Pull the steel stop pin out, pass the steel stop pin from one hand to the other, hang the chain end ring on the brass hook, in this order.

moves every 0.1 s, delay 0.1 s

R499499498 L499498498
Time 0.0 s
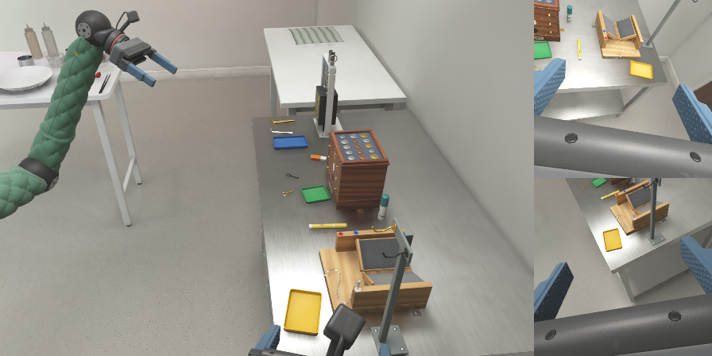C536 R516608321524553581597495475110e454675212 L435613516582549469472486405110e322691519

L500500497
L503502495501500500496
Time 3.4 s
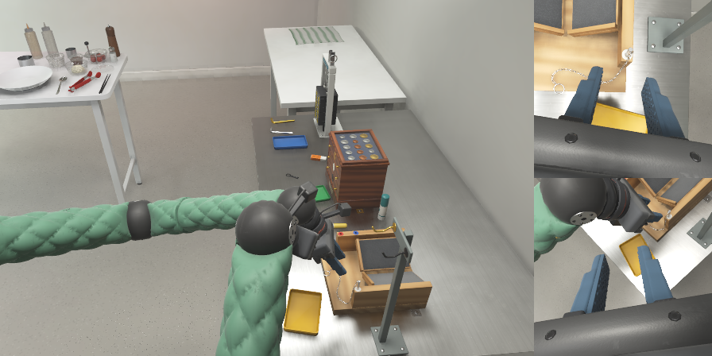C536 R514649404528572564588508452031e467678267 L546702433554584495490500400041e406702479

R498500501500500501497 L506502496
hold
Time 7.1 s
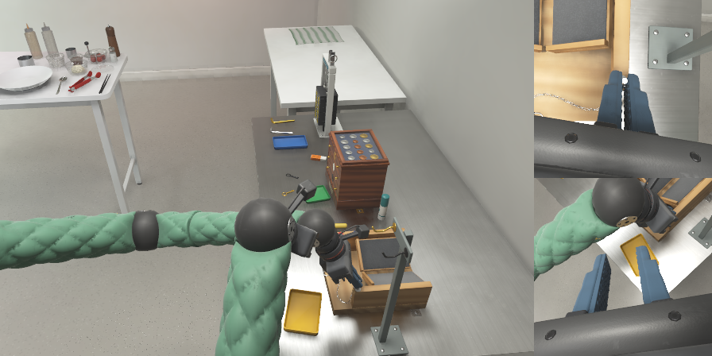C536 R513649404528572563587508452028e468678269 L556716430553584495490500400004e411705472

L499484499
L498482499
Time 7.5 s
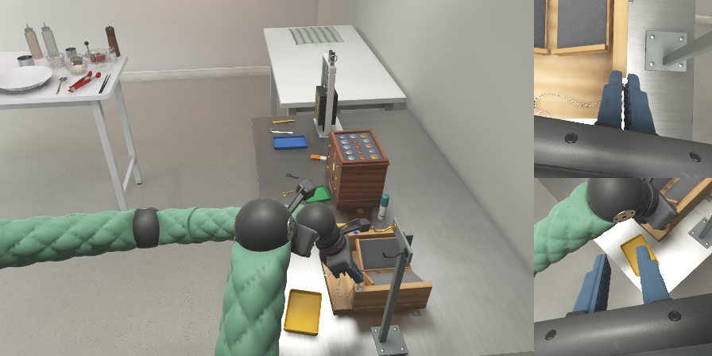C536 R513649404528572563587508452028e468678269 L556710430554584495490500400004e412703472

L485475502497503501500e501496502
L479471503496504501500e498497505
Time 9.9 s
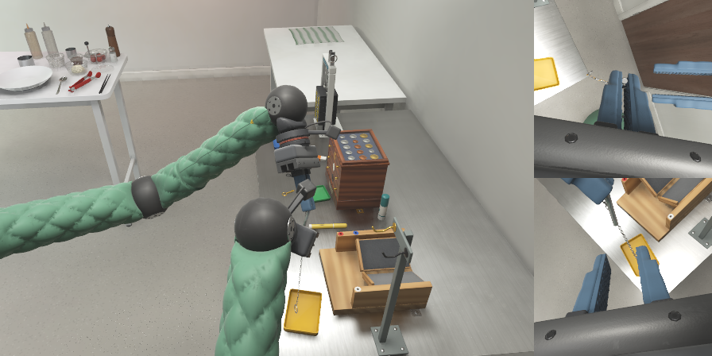C536 R513649405528572563587508452028e468678269 L521644418519574436450451428004e416682480

hold
hold
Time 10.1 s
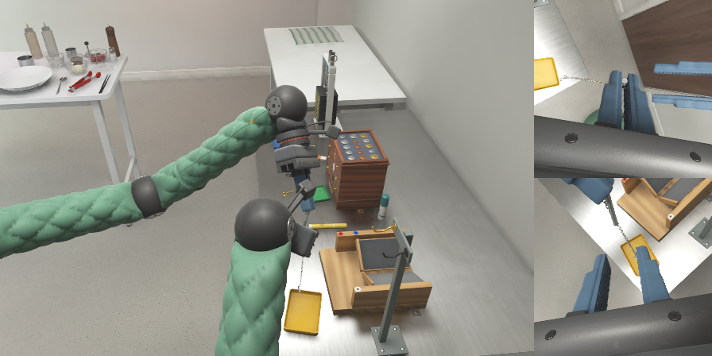C536 R513649405528572563587508452028e468678269 L521644418519574436450451428004e416682480

hold
hold
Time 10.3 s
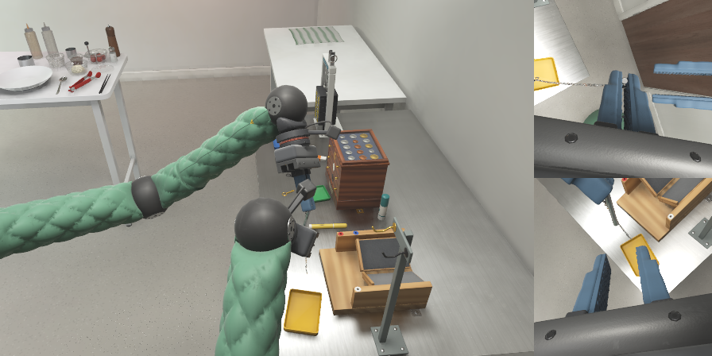C536 R513649404528572563587508452028e468678269 L521644418519574436450451428004e416682480

hold
hold
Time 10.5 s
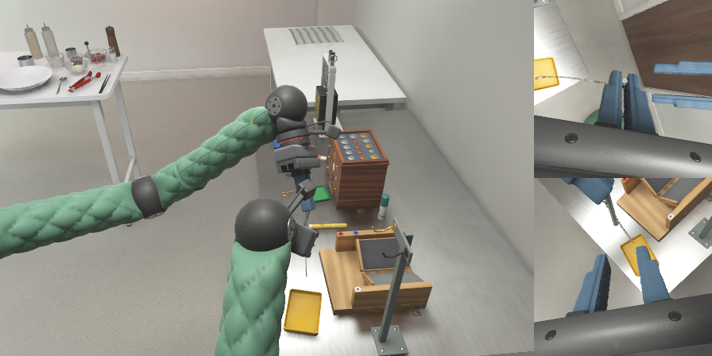C536 R513649404528572563587508452028e468678269 L521644418519574436450451428004e416682480

hold
hold
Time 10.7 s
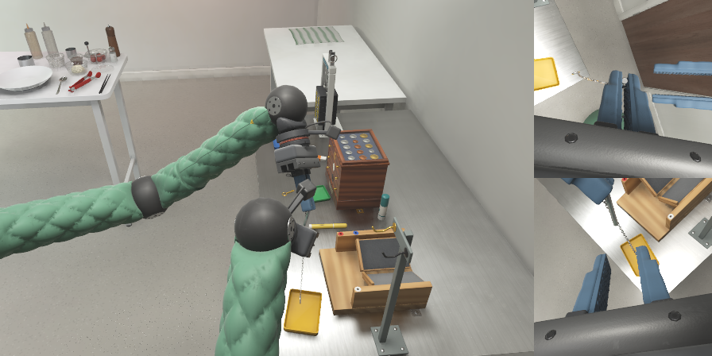C536 R513649404528572563587508452028e468678269 L521644418519574436450451428004e416682480

hold
hold
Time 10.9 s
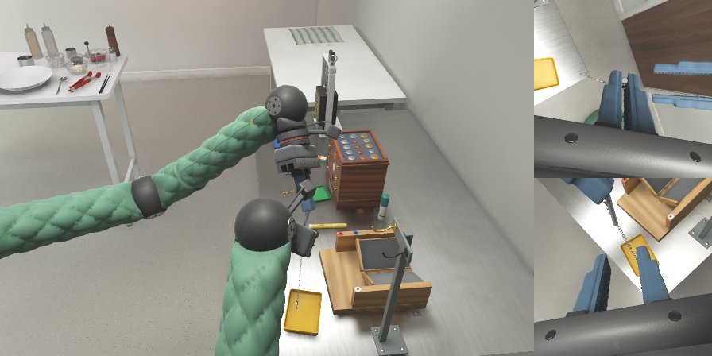C536 R513649404528572563587508452028e468678269 L521644418519574436450451428004e416682480

hold
hold
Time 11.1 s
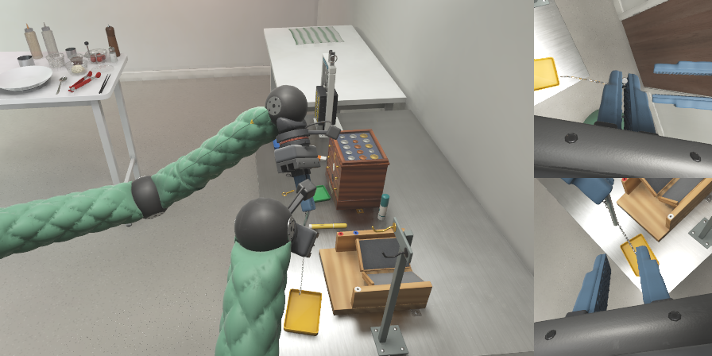C536 R513649404528572563587508452028e468678269 L521644418519574436450451428004e416682480

hold
hold
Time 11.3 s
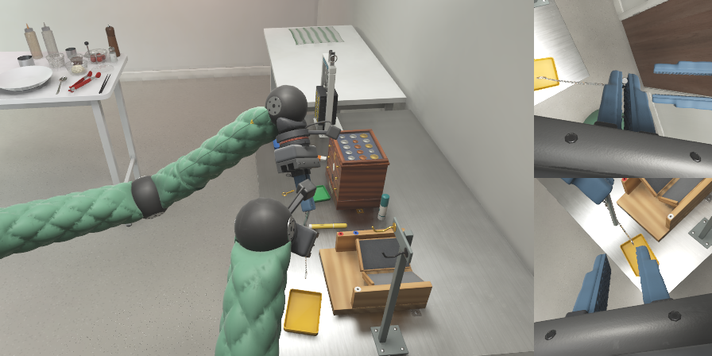C536 R513649404528572563587508452028e468678269 L521644418519574436450451428004e416682480

hold
hold
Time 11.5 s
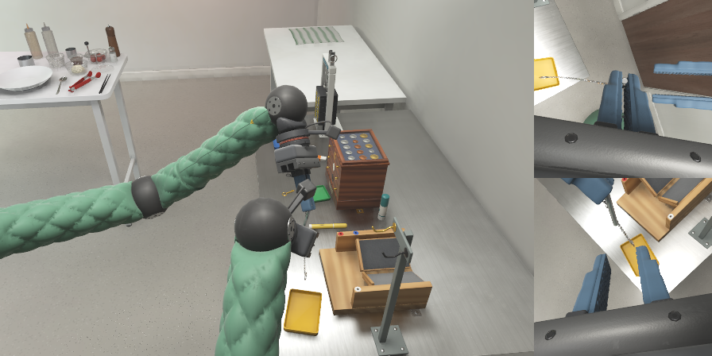C536 R513649404528572563587508452028e468678269 L521644418519574436450451428004e416682480

hold
hold
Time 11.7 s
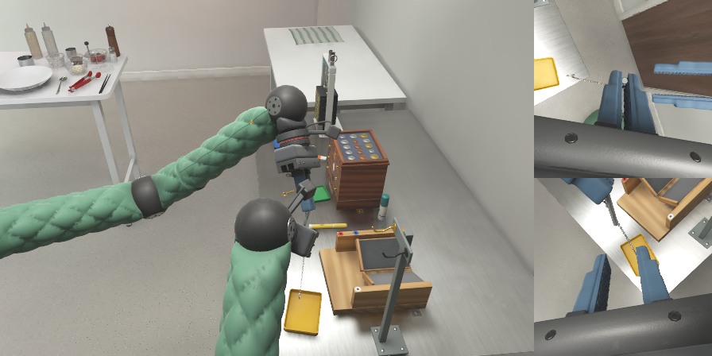C536 R513649404528572563587508452028e468678269 L521644418519574436450451428004e416682480

hold
hold
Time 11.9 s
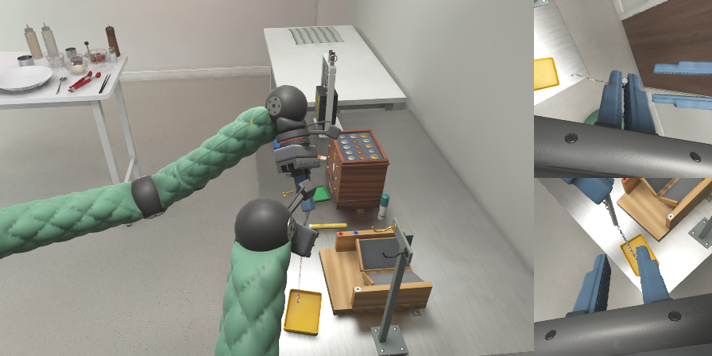C536 R513649404528572563587508452028e468678269 L521644418519574436450451428004e416682480

hold
hold
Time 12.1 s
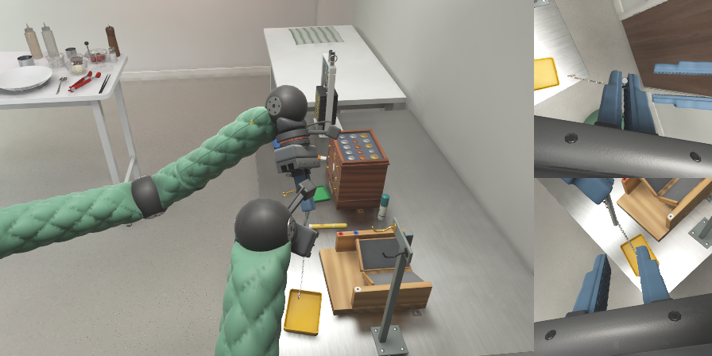C536 R513649404528572563587508452028e468678269 L521644418519574436450451428004e416682480

hold
hold
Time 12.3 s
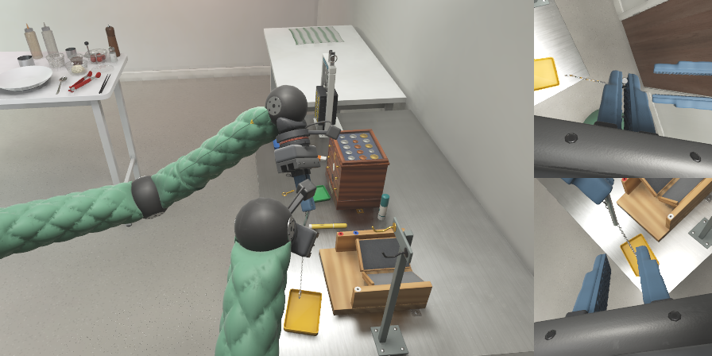C536 R513649404528572563587508452028e468678269 L521644418519574436450451428004e416682480

hold
hold
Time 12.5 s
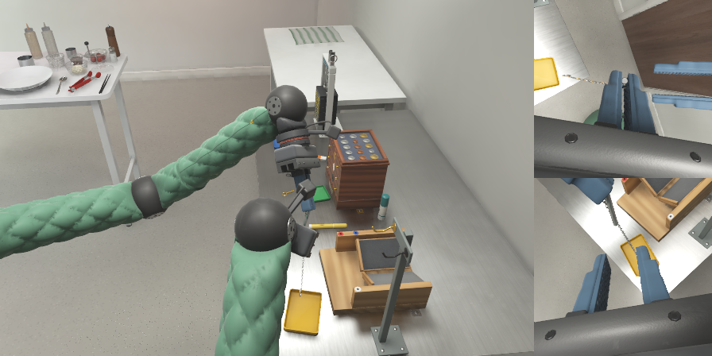C536 R513649404528572563587508452028e468678269 L521644418519574436450451428004e416682480

hold
hold
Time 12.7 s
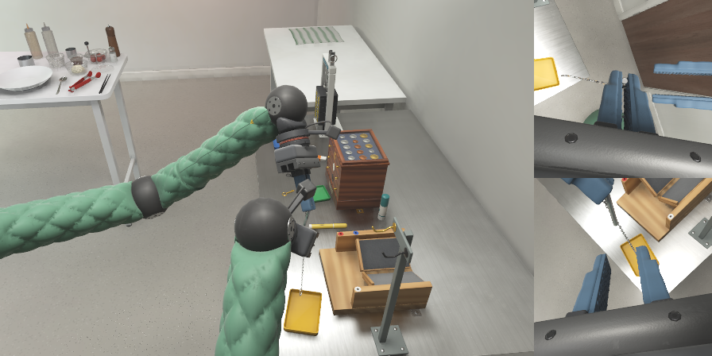C536 R513649404528572563587508452028e468678269 L521644418519574436450451428004e416682480

R500499501500500500492
R501500505
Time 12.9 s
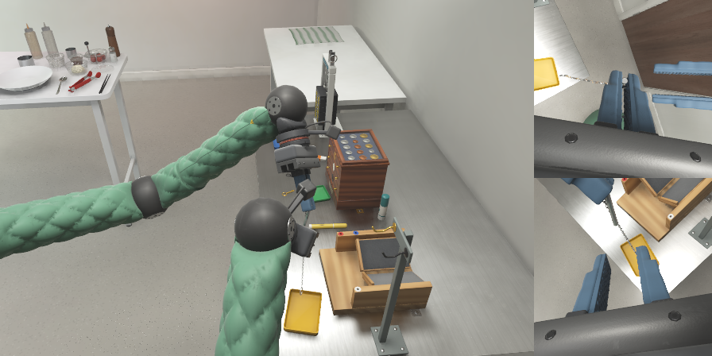C536 R513649404528572563587508452028e468678269 L521644418519574436450451428004e416682480

R504501511
R506502515
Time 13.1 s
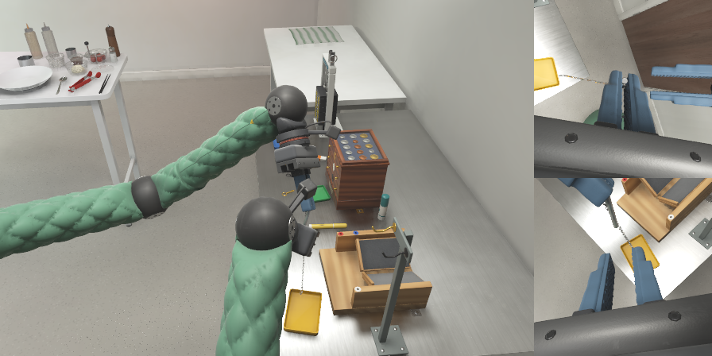C536 R514649406528572563587508452020e468678270 L521644418519575436450451428004e416682480

R507502519
R507502520
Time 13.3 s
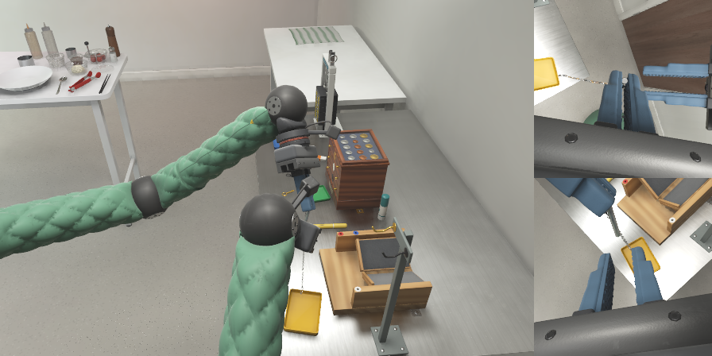C536 R515650409528572563587508452020e468677272 L521644418519575436450451428004e416682480

R506502516501500499500
R504501510 L498498498
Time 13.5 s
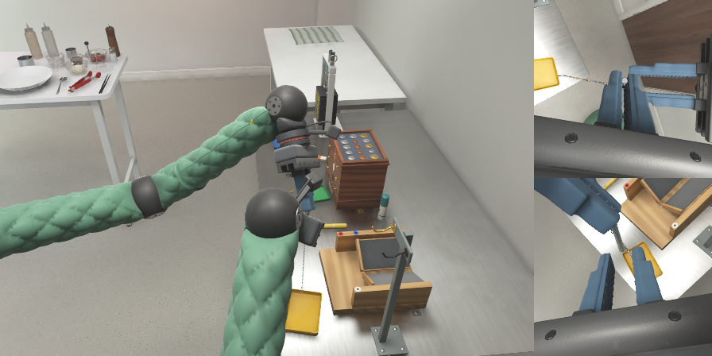C536 R517651413528572563587509452020e468676276 L521644418519574436450451428004e416682480

R502499504
hold
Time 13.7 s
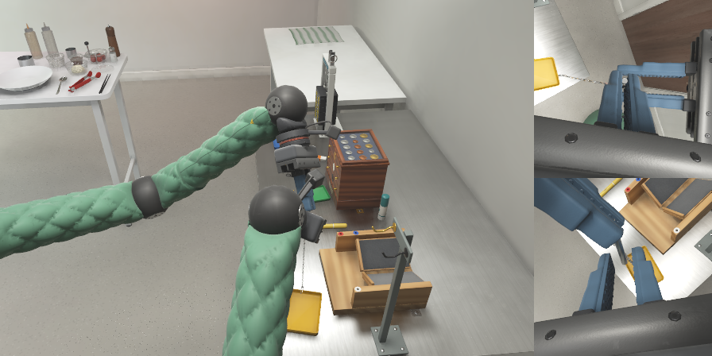C536 R519652416528572564588508452020e468676278 L521644418519574436450451428004e416682480

hold
R499498499500500500480
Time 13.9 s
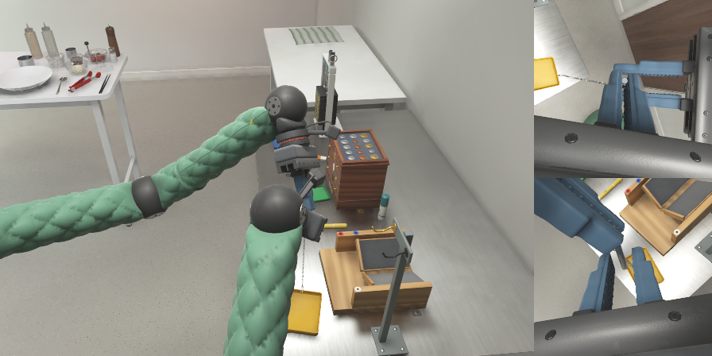C536 R519651417528572564588508452020e468676279 L521644418520575436450451428004e416682480

R499499499
hold
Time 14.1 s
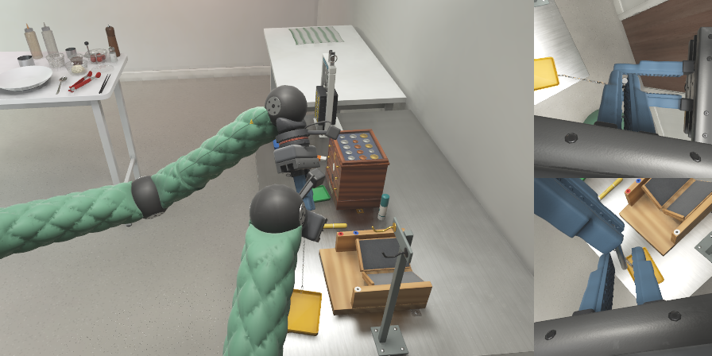C536 R519651417528572564588508452020e468676279 L520644418520575436450451428004e416682480

hold
hold
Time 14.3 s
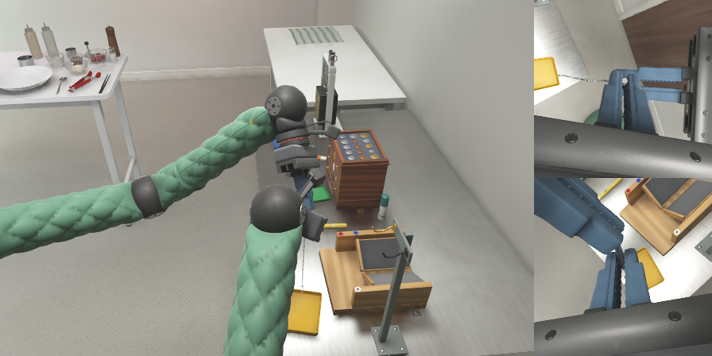C536 R519652417528572564588508452005e468676279 L520644418520574436450451428004e416682480

hold
hold
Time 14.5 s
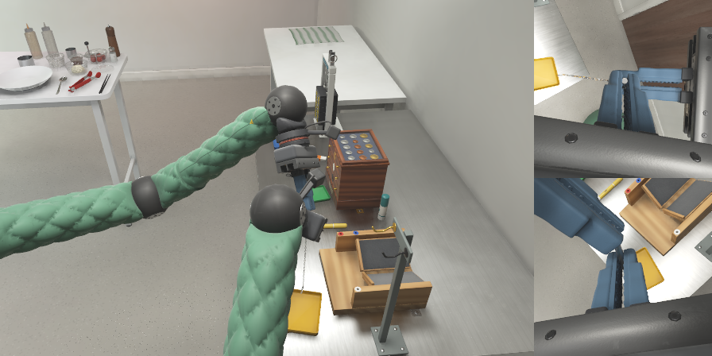C536 R519652417528572564588508452005e468676279 L521644418519574436450451428004e416682480

hold
hold
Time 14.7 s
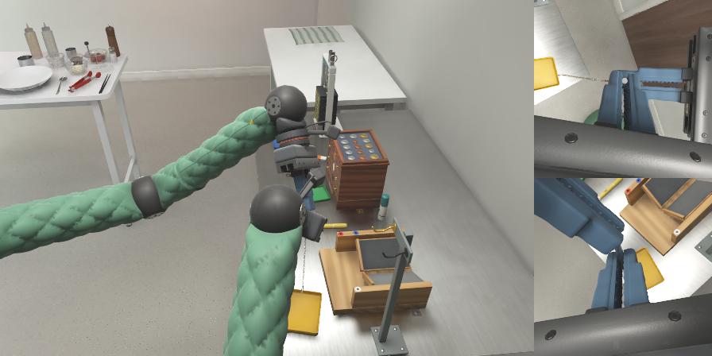C536 R519652417528572564588508452005e468676279 L520644418519575436450451428004e416682480

L499498499500500500510
hold
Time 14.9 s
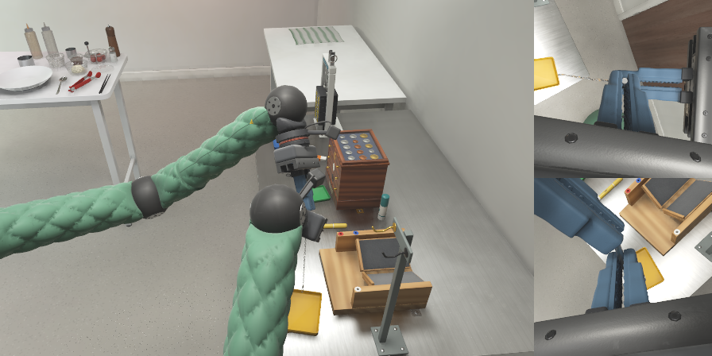C536 R519652417528572564588508452005e468676279 L521644418519575436450451428004e416682480

hold
hold
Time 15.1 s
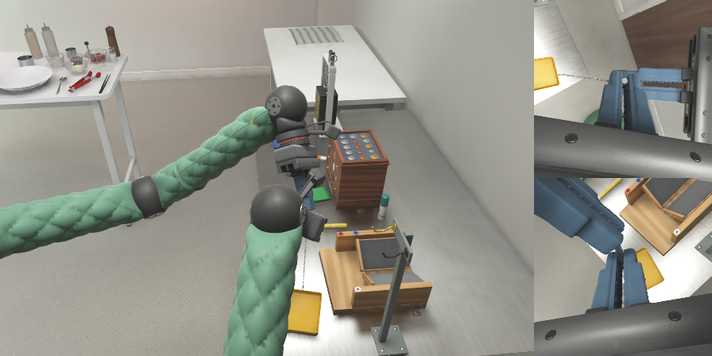C536 R519652417528572564588508452005e468676279 L521644418519574436450451428008e416682480

hold
L498496501e501497500
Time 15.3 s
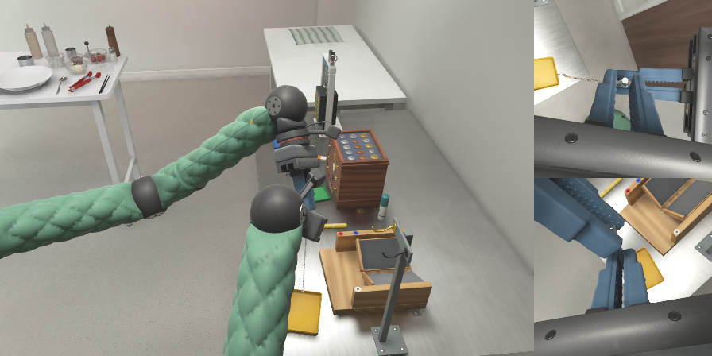C536 R519652417528572564588508452005e468676279 L521644418519574436450451428014e416682480

L497493504e499490505
R499495499 L496488511e496484510
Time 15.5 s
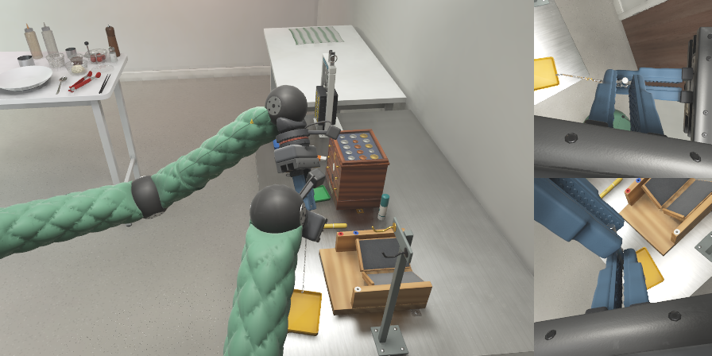C536 R519652417528572564588508452005e468676279 L521644418519574436450451428014e415682480

R500492498500501500500 L495484516e496485509
R502486497499502500500 L496484519500502498500e499488505
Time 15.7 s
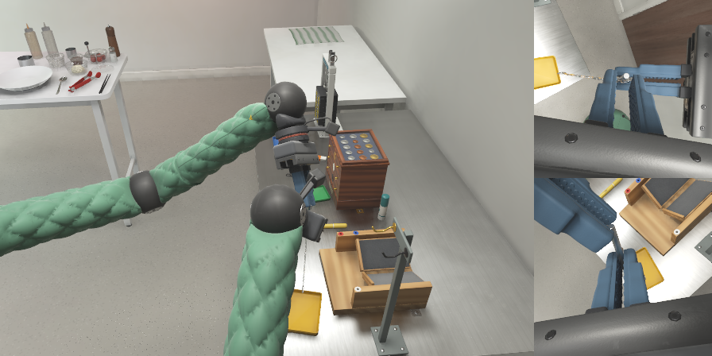C536 R519651417528572564588508452005e468676279 L520642421519574436450451428014e414679483

R505481497498503501500 L498486517501504496503
R507474496498504501500 L504492512503507493500
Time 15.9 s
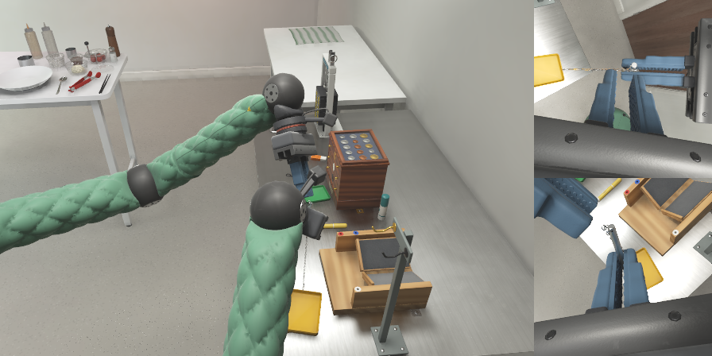C536 R519649416529572563587508451005e468674279 L519639425520574436449452429014e413676485

R509468495497505501500 L508499507504509490504
R511461495496506500500e503468517 L512504501504511488500
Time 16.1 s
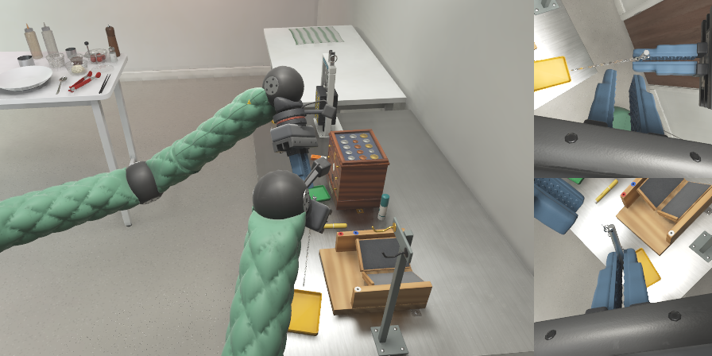C536 R521645416530574561585508449005e469670280 L520637428520574436444455430017e413674486

R512455495496507501500e502464520 L514506499505512486500
R514450494495508501500e501457522 L515508497505513485500
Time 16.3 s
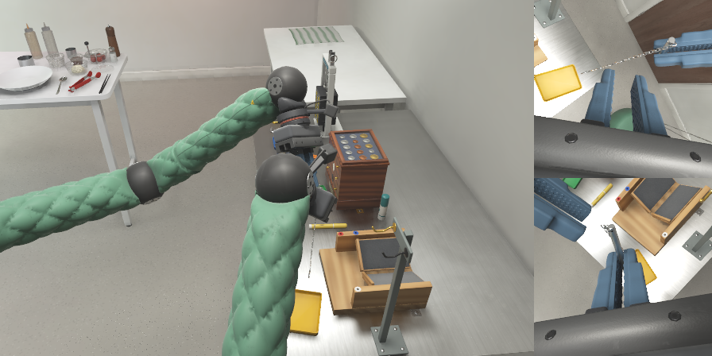C536 R524637415532575558583507445005e470663283 L523639429521574437435462434018e413674485

R515448493495509501500e500453522 L515508498505513486504
R514447493495509501500e497453523 L515508497505513486500
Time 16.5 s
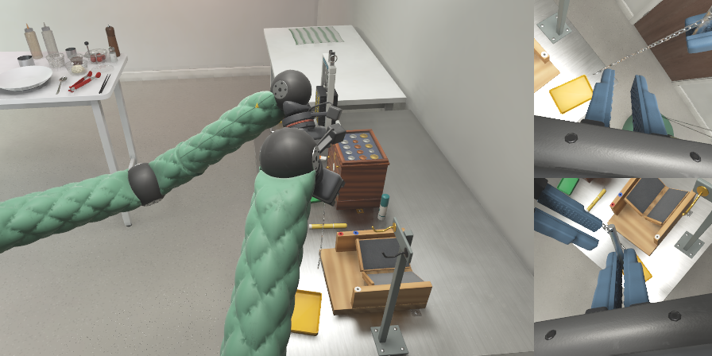C536 R527628414534578553580506440005e470654286 L526640429523574437426472439018e414675484

R514448493495509501500 L515507498505513485500
R513453494496508500500 L513507497504511487500
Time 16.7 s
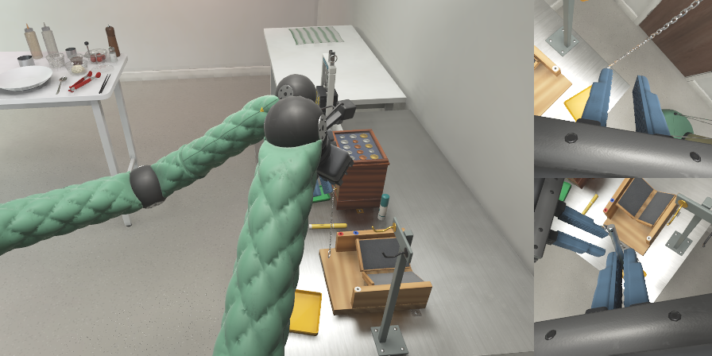C536 R530617413536580548576505435005e470644289 L529643429525574437418482446022e416676482

R511459494496507500500 L511506497504509489500
R509467495497505500500 L507503497503507492500
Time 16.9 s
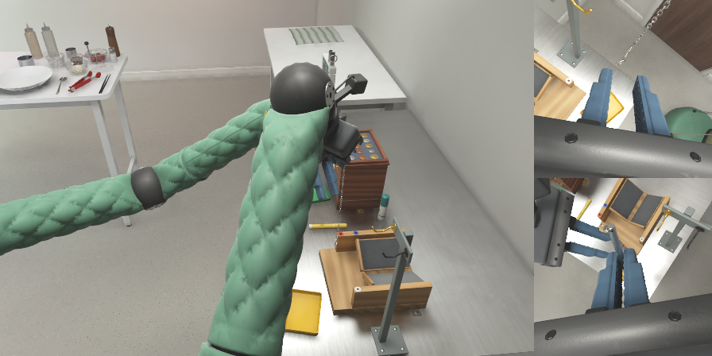C536 R533607412538582543572503431005e469634293 L533644428526573437412491453022e416676481

R507471495498504500500 L504501498502504495500
R505479495498503500500
